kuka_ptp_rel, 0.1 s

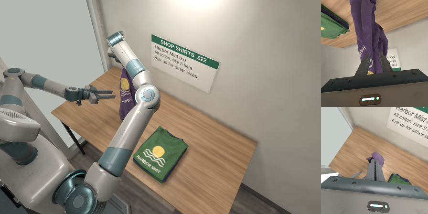R joints 106 -2 -82 66 -94 81 -132, 725 170 581, 38 26 -89, 39 -92 -10, 3. L joints 76 64 -92 137 -162 54 74, 616 217 378, 80 -33 -50, 38 93 0, 36. Torso joints 938. Base. Camera 80 -509 1319, 53 33 -78, 57 -82 4

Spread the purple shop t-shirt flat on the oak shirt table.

R: GRIP(0.0)
L: PTP_REL {A1 0.17, A2 -0.28, A3 0.14, A4 -1.25, A5 0.62, A6 -0.88, A7 -0.53}
L: GRIP(40.2)
